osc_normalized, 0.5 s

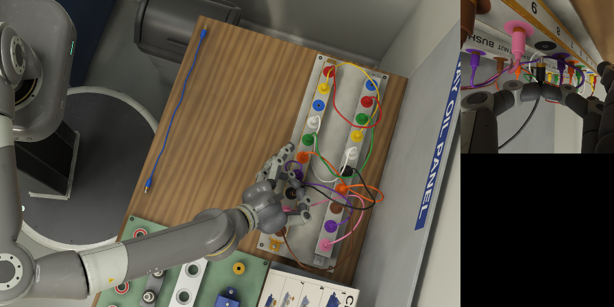R 686 -124 84, 66 49 -56, -60 80 0, 0, tips 0 -7 158, 30 94 176, 0 14 160, -30 94 176. Base. Camera 543 -364 1408, -2 23 -97, 99 10 0

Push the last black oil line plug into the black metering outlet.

[-0.007, 0.034, -0.097, 0.000, 0.000, 0.000, 0.99, 0.000, 0.000, 0.000, 0.000, 0.000, 0.000, 0.000, 0.000, 0.000, 0.000, 0.000, 0.000, 0.000, 0.000, 0.000]
